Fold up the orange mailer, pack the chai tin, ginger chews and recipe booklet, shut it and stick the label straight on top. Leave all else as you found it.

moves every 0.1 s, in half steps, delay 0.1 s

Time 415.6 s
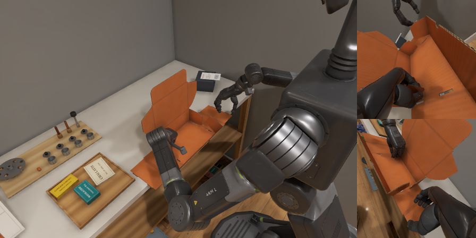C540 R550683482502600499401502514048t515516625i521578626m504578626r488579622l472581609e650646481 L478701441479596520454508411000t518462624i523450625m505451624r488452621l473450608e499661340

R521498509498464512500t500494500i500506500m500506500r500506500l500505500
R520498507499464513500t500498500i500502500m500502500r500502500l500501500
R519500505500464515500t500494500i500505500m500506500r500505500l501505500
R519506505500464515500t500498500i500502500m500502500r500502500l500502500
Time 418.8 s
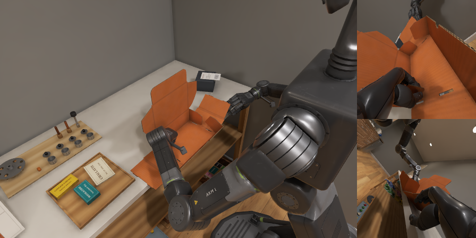C540 R557695496433571477452436441036t516531623i520579626m505585625r488594622l472596607e648656472 L478701441479596520454508411000t518462624i523450625m505451624r488452621l473450608e499661340

R438432491486494476500t499472501i501513499m499508500
R434436486484498472500t499476500i501511499
R434446475486502471500m500506500
R436450466490506470500t500496500i500501500r500499500l500499501
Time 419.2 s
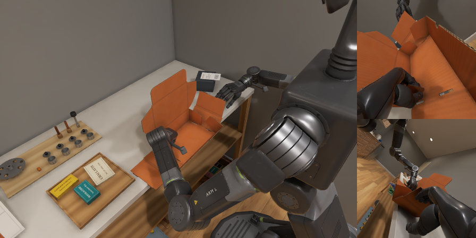C540 R546682493448579468442440445073t515503625i521592625m504592625r488594621l472596607e642651480 L478701441479596520454508411000t518462624i523450625m505451624r488452621l473450608e499661340

R447464455500510470500t500498500i500502500m500505500r500501500l501500500
R455478449512512471500t500498500m500504500l500501499
R467488451515516474500i500503500
R475492456515522474500t500498500i500504500m500499500r500502500l500502499
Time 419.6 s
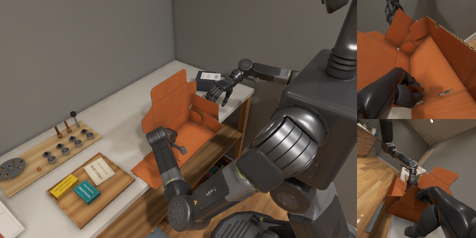C540 R536676484464590474427456448080t515500625i521593626m504597625r488595622l473595607e640647485 L478701441479596520454508411000t518462624i523450625m505451624r488452621l473450608e499661340

R484496467511528478500m500499500
R492498475508532482500t500498500i500503500r500502500
R496500480506532482500i500504499m500501500
R497502482508530482500i500504499
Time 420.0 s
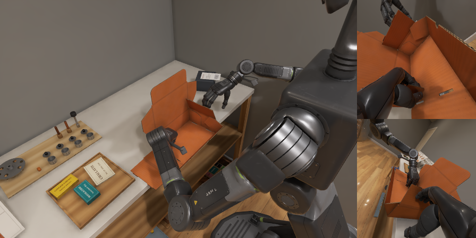C540 R535675477475596488412472462083t515497625i521595626m504596625r488597622l473595607e643643487 L478701441479596520454508411000t518462624i523450625m505451624r488452621l473450608e499661340

R495502489505522487500i500504499
hold
hold
hold
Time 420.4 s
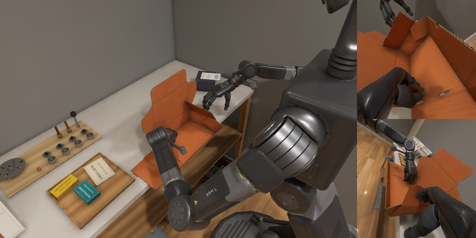C540 R535675475480598494406480472085t515497625i521596625m504597625r488597622l473596607e642643487 L478701441479596520454508411000t518462624i523450625m505451624r488452621l473450608e499661340

R495506493501512493500t500499500i500504499m500501500r500501500l499503499
R494508485502528488500t500498500i500506499m500502500r500502500
R494506481502536488500l500503499
R494506481499538492500t500498500i501506499m500502500r500502500l500502499
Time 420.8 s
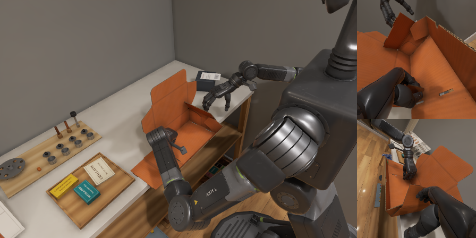C540 R535675474484599497403484484088t515495624i520598625m504598625r488598622l472598606e641645485 L478701441479596520454508411000t518462624i523450625m505451624r488452621l473450608e499661340

R496506480500538494500
R496506480500538494500t500498500i502506499m500502500r500502500l500502499
R497504482500540494500l500502499
R497506482500540494500
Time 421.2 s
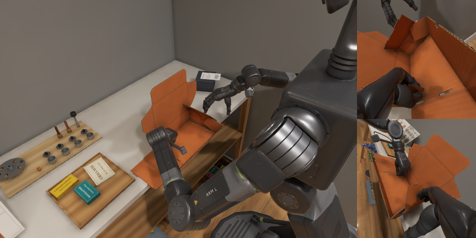C540 R535676470487599501401487508092t515493624i520602625m504600625r488600622l472599605e640650482 L478701441479596520454508411000t518462624i523450625m505451624r488452621l473450608e499661340

R494510481501538497500
R492516480503536503500i501500500
R492518480505536507500e485542452
R490520480503536507500i501499501
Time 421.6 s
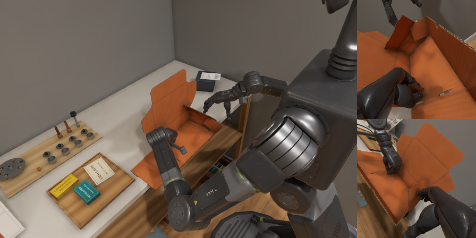C540 R535677465486599506409484538095t515492624i521605624m504601625r488601622l472601604e635661471 L478701441479596520454508411000t518462624i523450625m505451624r488452621l473450608e499661340

R490520480504536509500i501498501
R488522481506534508500t500502500i501495502m500498500r500499500l500499501
R488526486509526511500t500506501i500493502
R488532492512518513500t500515503i500489503m500496501r500496500l500497502
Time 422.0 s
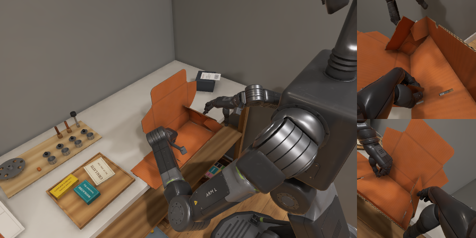C540 R533680462479597515423475558093t515494625i521604625m504600625r488600622l472600605e633669459 L478701441479596520454508411000t518462624i523450625m505451624r488452621l473450608e499661340

R493526499509508507500t501526502i500483503m500493500
R494516502504502500500t501527500i500481502m500492500r500495500l500496502
R494510507502500499500t501527498i500481501m500493499
R490514508t502522497i500485500m500495500
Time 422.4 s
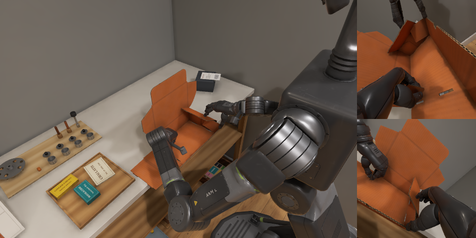C540 R531681461473594522429466561057t515519627i520590627m504592625r488595622l472595607e634670456 L478701441479596520454508411000t518462624i523450625m505451624r488452621l473450608e499661340

R492514508t501509499i500491500m500499500
R492512508499500498500t501497501i500497501m500501501
R494510507t501490501i501500500m500501500r500499500l500499500
R494510507501500497500t501487500i501498499m500494500r500491500l500494502
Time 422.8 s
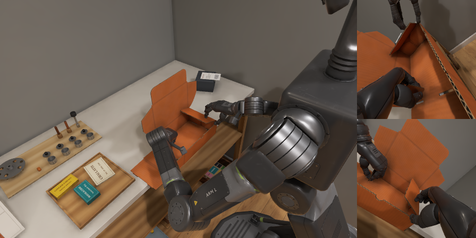C540 R530681462472593523429464561041t515530626i520583628m504590626r488594622l472595607e633670456 L478701441479596520454508411000t518462624i523450625m505451624r488452621l473450608e499661340

R492512508502498499500t500480499i501502498m500495500r500492500
R490514508t500485499i501499498m500493500r500491500l500492501
R492514508t500487499m500497500
R492516508501500497500t500496499r500498500
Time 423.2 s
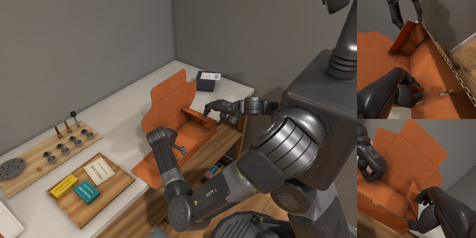C540 R529681463471593524429462560053t515515625i520583625m504583626r488584622l472586609e633670456 L478701441479596520454508411000t518462624i523450625m505451624r488452621l473450608e499661340

R492516508502500499500t501502500i501498500m500499500r500496500l500497500
R493516509t501514499i500493500m500496499r500494500l500495500
R491518510498500494500t503527495i500486499m500492498r500494500l500495500
R491518510493500488500t504534490i500482497m500490498
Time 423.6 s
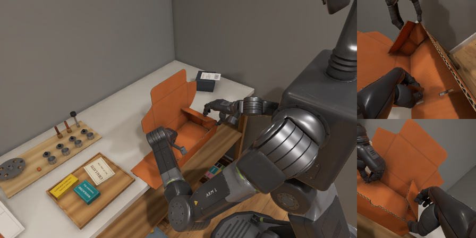C540 R528681464470592524430462560043t515521624i521579625m504580625r488579622l472581609e632670456 L478701441479596520454508411000t518462624i523450625m505451624r488452621l473450608e499661340

R494516511486500482500t502522493i500487498m500494499
R497514514483500479500t502517496i500487498m500493500r500497500l500496500e473492520
R500512515487500484500t501505500i500494500r500491500l500491500
R506512519493498488500t500500501i500497500m500498501
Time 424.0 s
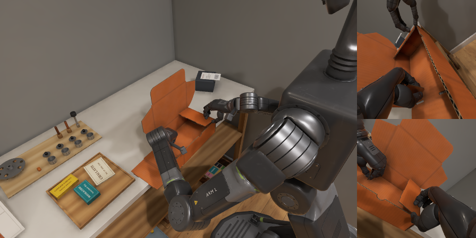C540 R528683465480597516426475563017t516536621i521567624m504570624r488575622l472577609e628669459 L478701441479596520455508411000t518462624i523449626m505451624r488452621l473450608e499661340

R508516520496492491500t499496501i500502501m500502501r500497500l500497501
R510514520498486494500t498492502i500504501r500502500l500501500
R513514516498476494500t497482502i500511501m500508500r500509500l500509500
R516514513498466496500t497487502i500506501m500502500r500503500l500503500
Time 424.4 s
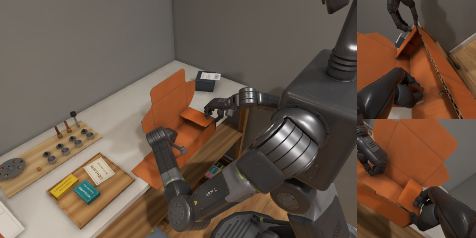C540 R530683467482598513422478559020t518533622i521567624m504570625r488570622l472572609e630667462 L478701441479596520455509411000t518462624i523449626m505451624r488452621l473450608e499661340

R513512512499462498500t498486501i500510501m500506501r500506500l500506500
R512510513499462498500t499489501i500512501m500509501r500506500l501506500
R508510514499462498500t500493500i501511500m500510501
R506510515499460498500t500498500i501508500m500509501
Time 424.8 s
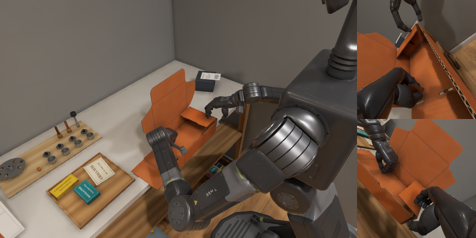C540 R533684468479598507409478535052t514512625i521582626m504578625r488579622l473581609e641657474 L478701441479596520455508411000t518462624i523450626m505451624r488452621l473450608e499661340

R504510516499460498500l500501500
R504510516499460498500t500501500i500499500r500501500
R504510516499460498500i499495500
R502510516499462498500i499494500m499501501
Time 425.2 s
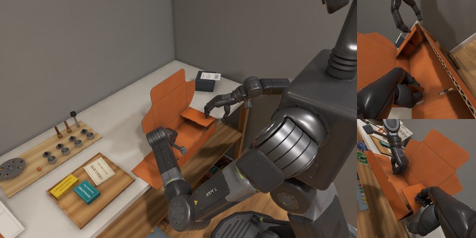C540 R534684470477597502403477507058t515512625i521586626m504584625r488581622l473583609e645646483 L478701441479596520455508411000t518462624i523450626m505451624r488452621l473450608e499661340

R501510519497462499500
R501510519497462499500i500495500m499499501
R501510519499462498500i500495500m500498501
R499510520499462498500i500495499
